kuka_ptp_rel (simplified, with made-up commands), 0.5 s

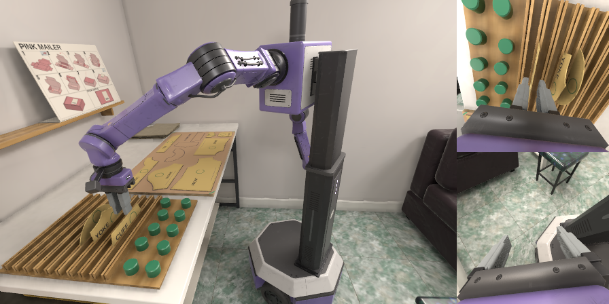R joints 17 6 -5 35 43 -32 -33, -79 -293 466, -65 14 -75, -1 98 19, 94. L joints 55 105 90 75 -51 -71 -76, 256 730 894, 0 0 -100, 87 50 0, 20. Torso joints 816. Base. Camera -329 927 1286, 58 -70 -41, -79 -62 -7

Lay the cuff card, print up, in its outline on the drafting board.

R: PTP_REL {A1 0.12, A2 -0.04, A3 -0.02, A4 0.21, A5 -0.01, A6 0.09, A7 -0.01}
L: PTP_REL {A1 -0.39, A2 -3.69, A3 -4.28, A4 -3.16, A5 0.52, A6 5.20, A7 -2.92}
